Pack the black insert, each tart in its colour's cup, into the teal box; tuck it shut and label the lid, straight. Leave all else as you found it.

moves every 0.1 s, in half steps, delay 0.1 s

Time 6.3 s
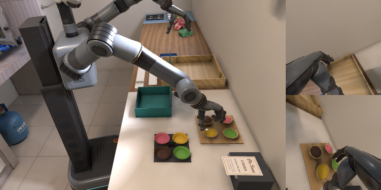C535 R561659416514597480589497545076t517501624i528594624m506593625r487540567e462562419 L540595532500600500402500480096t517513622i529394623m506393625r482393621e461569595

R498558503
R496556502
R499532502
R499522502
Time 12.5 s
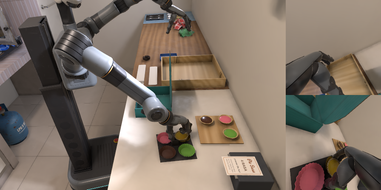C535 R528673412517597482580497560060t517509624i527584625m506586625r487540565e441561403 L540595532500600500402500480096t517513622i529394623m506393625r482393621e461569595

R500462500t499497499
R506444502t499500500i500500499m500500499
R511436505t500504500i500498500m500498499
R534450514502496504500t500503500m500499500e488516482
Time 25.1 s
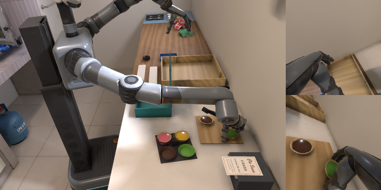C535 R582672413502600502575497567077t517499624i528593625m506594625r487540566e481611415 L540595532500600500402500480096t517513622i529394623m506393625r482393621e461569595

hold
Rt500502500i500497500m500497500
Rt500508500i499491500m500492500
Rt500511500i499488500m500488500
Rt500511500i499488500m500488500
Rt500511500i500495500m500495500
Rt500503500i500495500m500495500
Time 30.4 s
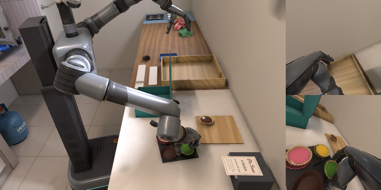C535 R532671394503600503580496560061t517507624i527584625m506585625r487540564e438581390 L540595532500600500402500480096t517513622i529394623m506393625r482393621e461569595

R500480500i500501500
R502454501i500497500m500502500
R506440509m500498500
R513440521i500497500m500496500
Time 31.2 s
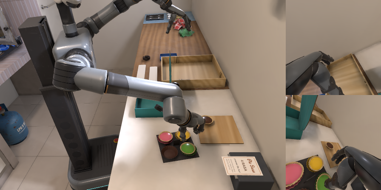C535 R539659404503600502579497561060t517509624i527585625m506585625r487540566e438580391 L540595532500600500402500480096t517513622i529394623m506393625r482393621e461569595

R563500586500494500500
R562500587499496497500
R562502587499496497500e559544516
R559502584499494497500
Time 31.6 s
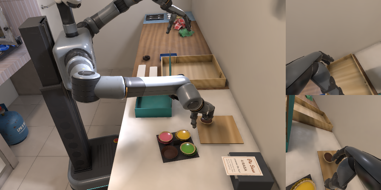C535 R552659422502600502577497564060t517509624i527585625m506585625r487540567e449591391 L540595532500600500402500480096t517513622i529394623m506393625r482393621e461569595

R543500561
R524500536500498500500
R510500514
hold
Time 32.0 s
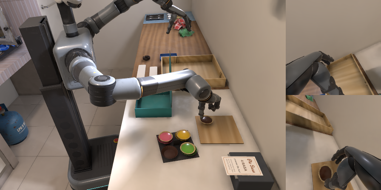C535 R562659436502600502575497566060t517509624i527585625m506585625r487540567e459598395 L540595532500600500402500480096t517513622i529394623m506393625r482393621e461569595

R498500499
hold
R500502500t500497500i500503500m500503500
R498514499t500491500i501508500m500509500
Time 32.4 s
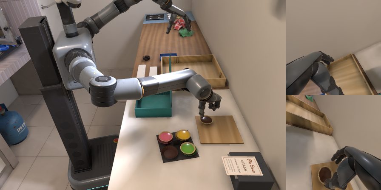C535 R562659436502600502575497567060t517509624i527585625m506585625r487540567e460598395 L540595532500600500402500480096t517513622i529394623m506393625r482393621e461569595

R497528498
R495536497
R496534499
R497530501
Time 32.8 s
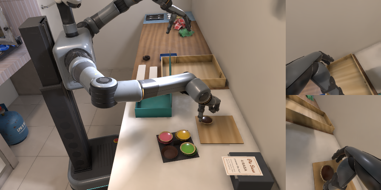C535 R562664436502600502575497567076t517501624i528593625m506593625r487540567e460600395 L540595532500600500402500480096t517513622i529394623m506393625r482393621e461569595

R499524502
R500522500
R500520500
R498514499
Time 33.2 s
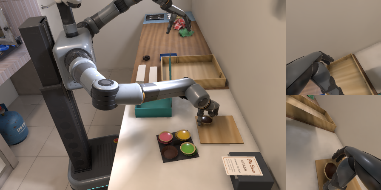C535 R562670436502600502575497567077t517500624i528593625m506594625r487540567e460602396 L540595532500600500402500480096t517513622i529394623m506393625r482393621e461569595

hold
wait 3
Rt500503500i500498500m500497500
Rt500509500i499493500m500492500
Rt500512500i499489500m500488500
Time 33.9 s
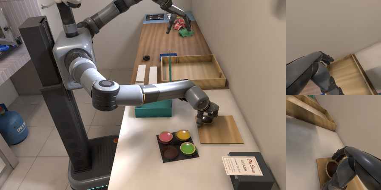C535 R562672436502600502575497567076t517500624i528593625m506593625r487540567e460603396 L540595532500600500402500480096t517513622i529394623m506393625r482393621e461569595

Rt500512500i499489500m500488500
Rt500501500i500499500m500497500
Rt500504500i500499500m500498500r500500499
R500498500t500504500i500499500m500498500r500500497
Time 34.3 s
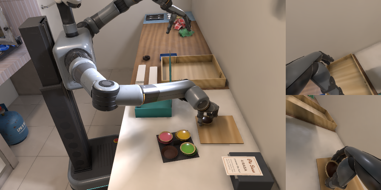C535 R562672436502600502575497567053t517512624i527582625m506581625r487540567e460603396 L540595532500600500402500480096t517513622i529394623m506393625r482393621e461569595

R502486501t500506500
R502472501i500497500r500500497
R498452499t500505499m500496499r500500497
R493442496i500497499r500500497
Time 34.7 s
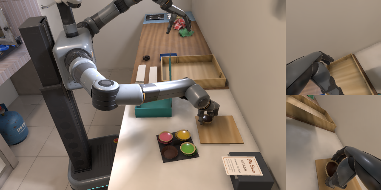C535 R562669436502600502575497567051t517514624i527581625m506581625r487540564e460602396 L540595532500600500402500480096t517513622i529394623m506393625r482393621e461569595

R479448481500502500500m500495499
R459464465500504500500i500497500r500501498
R441482448500506500500t500505500
R429494437502508501500
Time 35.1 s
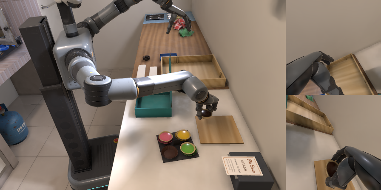C535 R557659432503600502576497565049t517514623i527579624m506580624r487540561e454595393 L540595532500600500402500480096t517513622i529394623m506393625r482393621e461569595

R425500432502508501500
R423500431500508500500
R423500431499508502500
R423500431501508503500
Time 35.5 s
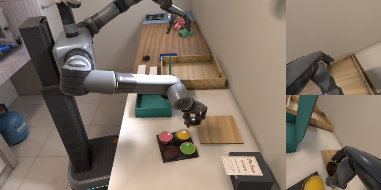C535 R541658418504600502579496561048t517515623i526579625m506579624r487541560e439581391 L540595532500600500402500480096t517513622i529394623m506393625r482393621e461569595

R423500431501508503500
R423500431500508500500
R423500431500506500500e447472510
R428500435501506503500e447490503
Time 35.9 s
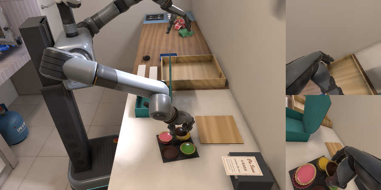C535 R525659403504600502583496556047t517515623i526579625m506579624r487541560e428568394 L540595532500600500402500480096t517513622i529394623m506393625r482393621e461569595

R448500453501506503500e460500499
R469500472e472504498
R486500488
hold
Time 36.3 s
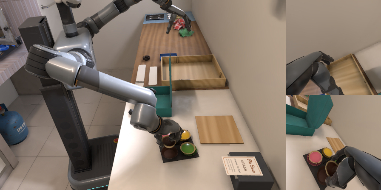C535 R513659392503600502585496552047t517515623i526579625m506579624r487541560e418567395 L540595532500600500402500480096t517513622i529394623m506393625r482393621e461569595

R500500500
hold
R500504500
R508522503
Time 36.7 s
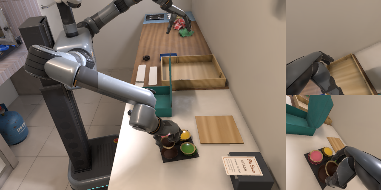C535 R513659392503600502585497553047t517516623i526579625m506579624r487541560e418567395 L540595532500600500402500480096t517513622i529394623m506393625r482393621e461569595

R515540506e522524486
R513548506
R507546504
R499538502
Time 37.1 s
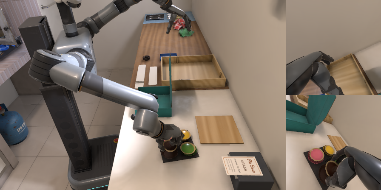C535 R515666393503600502585497553046t517516623i526579625m506579624r487541560e422571392 L540595532500600500402500480096t517513622i529394623m506393625r482393621e461569595

R500524500
R500512500
hold
hold
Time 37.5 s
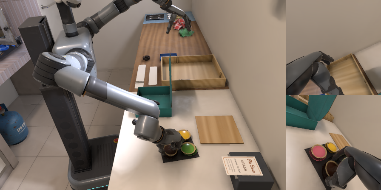C535 R515671393503600502585497553046t517516623i526578625m506579624r487541560e425573392 L540595532500600500402500480096t517513622i529394623m506393625r482393621e461569595

hold
Rt500502500m500498500
Rt499500500i500499500m500499500
Rt500499500i500501500m500501500
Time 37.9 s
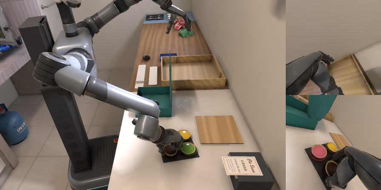C535 R515671393502600501585497553046t517516623i526578625m506579624r487541560e425573392 L540595532500600500402500480096t517513622i529394623m506393625r482393621e461569595

Rt500498500i500502500m500502500
Rt500497500i500503500m500503500
Rt500496500i500504500m500503500
Rt500493500i500505500m500504500r500499503
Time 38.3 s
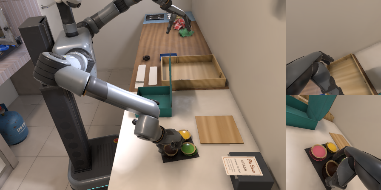C535 R515671393503600501585497553049t517515623i527581625m506581624r487541560e425573392 L540595532500600500402500480096t517513622i529394623m506393625r482393621e461569595

Rt500492501i500503500r500499505
Rt500491501r500499505
Rr500500504
R500488500
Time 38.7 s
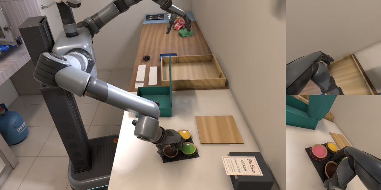C535 R515672393503600502585497553061t517507624i527584625m506585624r487540564e425573391 L540595532500600500402500480096t517513622i529394623m506393625r482393621e461569595

R502462501t500501500
R502448501500498500500t500503500r500500501
R499452502500496500500
R501464503499486497500
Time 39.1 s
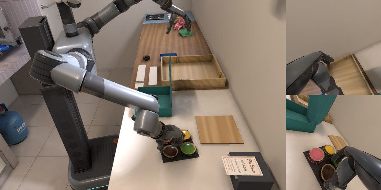C535 R515664393503600502585497553061t517507624i527584625m506585624r487540566e422571392 L540595532500600500402500480096t517513622i529394623m506393625r482393621e461569595

R504476505498474496500
R504484508496466495500
R507490512496464495500
R509492516497464493500
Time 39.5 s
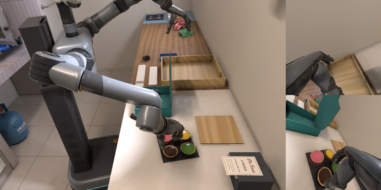C535 R516659394506600500572496569060t517508624i527584625m506585624r487540567e421572392 L540595532500600500402500480096t517513622i529394623m506393625r482393621e461569595

R510492517497464493500
R509494516496464495500
R507498514496464495500
R508498513496464495500
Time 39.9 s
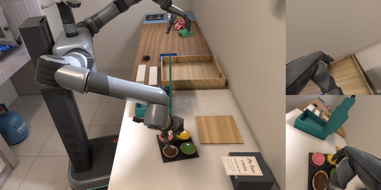C535 R518658398511599499551495586060t517508624i527584625m506585624r487540567e425574391 L540595532500600500402500480096t517513622i529394623m506393625r482393621e461569595

R507498512496466495500
R507498512496464495500
R507498512496464495500
R508498513496464495500
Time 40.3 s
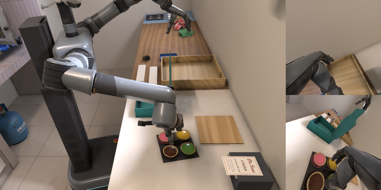C535 R520657400515599500525496597060t517508624i527584625m506585624r487540567e430577390 L540595532500600500402500480096t517513622i529394623m506393625r482393621e461569595

R508498513496464495500
R507496512496464495500
R507496512496466495500
R506498509498472496500
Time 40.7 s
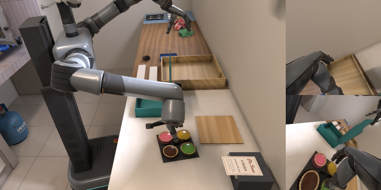C535 R521657403519598501498499600060t517508624i527584625m506585624r487540567e435579390 L540595532500600500402500480096t517513622i529394623m506393625r482393621e461569595

R504500508499480497500
R502500504498490499500
R500500500498496499500
hold
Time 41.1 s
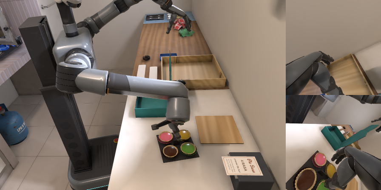C535 R522657404520598503486500599060t517508624i527584625m506585624r487540567e438580391 L540595532500600500402500480096t517513622i529394623m506393625r482393621e461569595

hold
hold
R503500502
R507498504 B498500498
R511498505 L501500496 B496500496
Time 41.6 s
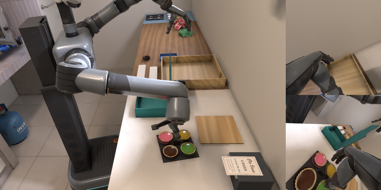C535 R523657404521598503485500599060t517508624i527584625m506585624r487540567e439580391 L540595532500600500402500480096t517513622i529394623m506393625r482393621e461569595

R513500506 L500498493500502500500 B494500494
R519500508500498500500 L500498490 B492500493
R527500511 L500500490 B489500491
R532500514500498500500 L500500493500502500500 B488500490
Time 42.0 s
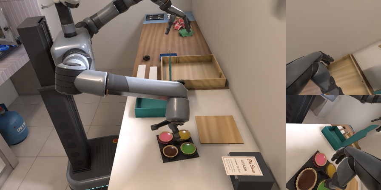C535 R522657404520598503486500599060t517508624i527584625m506585624r487540567e437581390 L538595528500600500402500482096t517513622i529394623m506393625r482393621e460569592

R534498518500498500500 L499498494 B487500488
R540498522501496498500 L499498494 B486500488
R544500525501496498500 L499500494 B485500487
R546500524500496500500 B484500487
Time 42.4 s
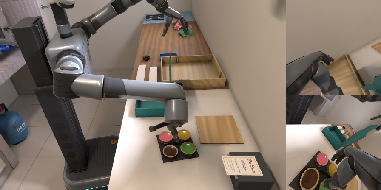C535 R521657402520598503487500599060t517508624i527584625m506585624r487540567e435584388 L533595521500600500401500486096t517513622i529394623m506393625r482393621e458569588

R550500526498496499500 L501500498 B484500486
R549500528498494499500 B484500487
R548500530500494500500 L500500500 B485500487
R546500529500496500500 B485500488
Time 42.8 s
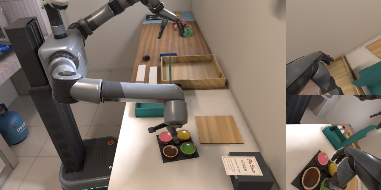C535 R520657401520598502488500599060t517508624i527584625m506585624r487540567e434588388 L527595513500600500401500490096t517513622i529394623m506393625r482393621e454569583

R544500527498496499500 L501500503 B486500488
R541500525498496499500e540508522 L499500504 B488500490
R536500525500496500500e539504524 L498500506 B489500491
R535500524500496500500 L500500507 B490500492
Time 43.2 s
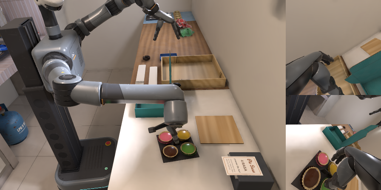C535 R520657401520598502488500599060t517508624i527584625m506585624r487540567e433591390 L521595508500600500400500493096t517513622i529394623m506393625r482393621e451569580

R527500521500496500500 L500500507 B492500494
R520498516 L498500506500498500500 B495500496
R517500514499498497500 L502500508 B497500498
R511500512 L503500509500498500500
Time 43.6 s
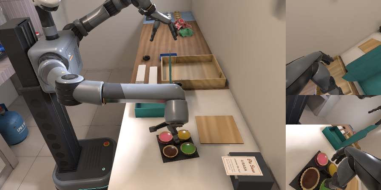C535 R521657402520598503487500599060t517508624i527584625m506585624r487540567e434593392 L518595506500600500400500495096t517513622i529394623m506393625r482393621e449569580

R506500509500498500500 L502500508
R504500508 L498500506
L499500504
hold
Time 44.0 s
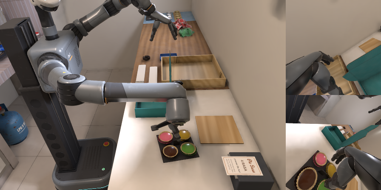C535 R522657404521598503486500599060t517508624i527584625m506585624r487540567e435593393 L518595507500600500400500494096t517513622i529394623m506393625r482393621e448569581

hold
R500500500t500499500
R500506500t500505500i500495500m500494500
R500510500t500511500i499489500m500488500
R500512500i499489500m500488500
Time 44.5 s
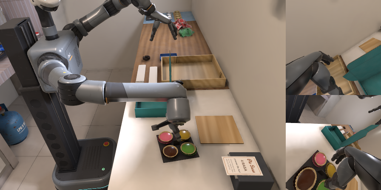C535 R522657404521598503486500599059t517508624i527584625m506584625r487540567e435594393 L518595508500600500400500494096t517513622i529394623m506393625r482393621e448569581

R502512501t500510500i499488500m500488500
R502514501t500510500i499494500m500495500
R502514501t500510500i499494500m500495500
R500514500t500500499m500499500
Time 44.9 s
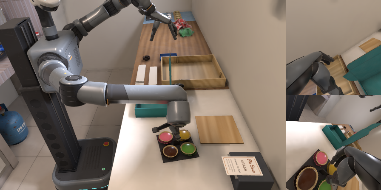C535 R523660404521598503486500599032t517521624i526570625m506570625r487540567e436595394 L518595508500600500400500494096t517513622i529394623m506393625r482393621e448569581

R500512500t500504499i499493499m500494499r500500499
R498512499t500501500i500498500m500499500r500500501
R500512500t500508499i500497499m500497499r500500499
R500518500t500501500i500501500m500500501r500500501
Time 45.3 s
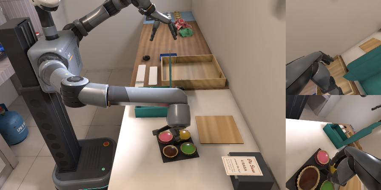C535 R523663404521598503486500599022t517526623i525564625m506566624r487540566e436596394 L518595508500600500400500494096t517513622i529394623m506393625r482393621e448569581

R500526500t500501500i500501500
R500530500500498500500
R501528503
R501516503
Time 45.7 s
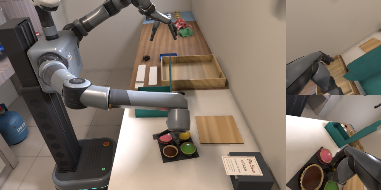C535 R523668404520598503485500599020t517529623i525565625m506566625r487540567e438599395 L518595508500600500400500494096t517513622i529394623m506393625r482393621e448569581

R500506500
hold
Rm500500499
Rt500502500i500497500m500496499
Rt500504500i500495500m500494500
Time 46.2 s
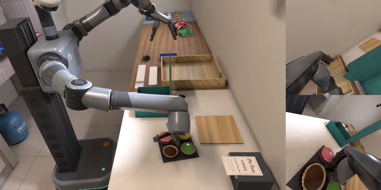C535 R523670404521598503485500599020t517529623i525565625m506565625r487540567e438600395 L518595508500600500400500494096t517513622i529394623m506393625r482393621e448569581

Rt500504500m500495500
Rt500504500i500495500m500495500
Rt500504500i500495500m500495500
Rt500504500i500495500m500495500
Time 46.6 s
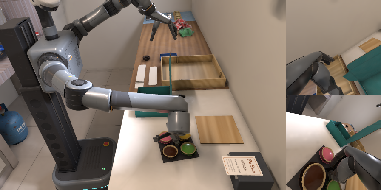C535 R523670404521598503485500599010t517533623i525559625m506559625r487540567e438600395 L518595508500600500400500494096t517513622i529394623m506393625r482393621e448569581

Rt500504500i499494500m500495500
Rt500504500i499494500m500495500
Rt500504500m500496500
Rt500504499i500498499m500498499r500500499
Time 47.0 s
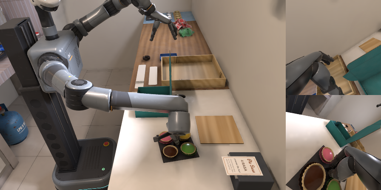C535 R523670404521598503485500599001t517536624i524554625m506554625r487540567e438600395 L518595508500600500400500494096t517513622i529394623m506393625r482393621e448569581

Rt501511496i500495497m500495497r500500497
Rt502519492i499491495m500492494
R500496500t502520492i499490496m500491495r500500497
R499484502i499489496m500490495r500500497
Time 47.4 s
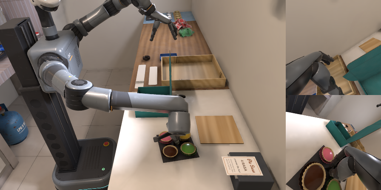C535 R523671404520598503485500599000t517539623i524553624m506553624r487540565e438600395 L518595508500600500400500494096t517513622i529394623m506393625r482393621e448569581

R499470502m500491496r500500497
R500450500r500500497
R498434499r500500497e489470495
R492428504e484464492
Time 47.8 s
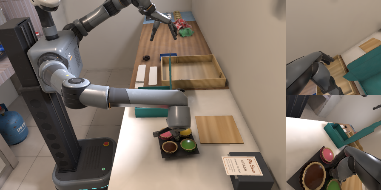C535 R523663404521598503485500599000t517539623i524553625m506552624r487540561e437598394 L518595508500600500400500494096t517513622i529394623m506393625r482393621e448569581

R482434512t503519492m500491495r500501497e474466485
R463454526500504500500e451468472
R443474538500506500500e433468464
R425488551502506501500r500501499e420466465
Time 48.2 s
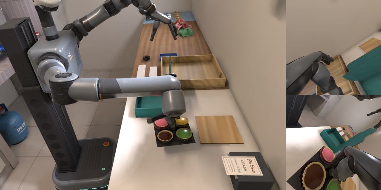C535 R517651408521598502487501599000t517539623i524553625m506552624r487541558e430590391 L518595508500600500400500494096t517513622i529394623m506393625r482393621e448569581

R415496558502506501500
R414498563502506501500
R422498566502506501500
R437498571502506501500
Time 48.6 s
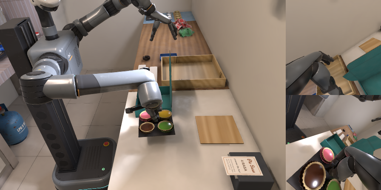C535 R500650420521598501492500600000t517539623i524553625m506552624r487542557e413583384 L518595508500600500400500494096t517513622i529394623m506393625r482393621e448569581

R455500578500506500500
R473500583500506500500
R488500589502506501500
R504500594502506501500
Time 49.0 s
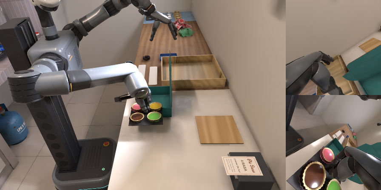C535 R491651437521598500497501600000t517539623i524553625m506552624r487542557e406581383 L518595508500600500400500494096t517513622i529394623m506393625r482393621e448569581

R513502598501506498500
R517502601501506498500
R518500599500506500500e560508519
R518500599500506500500e566502528
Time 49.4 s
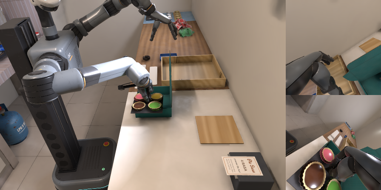C535 R494651459520598500501500600000t517539623i524553625m506552624r487542557e415583384 L518595508500600500400500494096t517513622i529394623m506393625r482393621e448569581

R518500594501506498500e561508527
R512500571501504498500e544510520
R508500542e527506513
R503500517501502498500e512500508
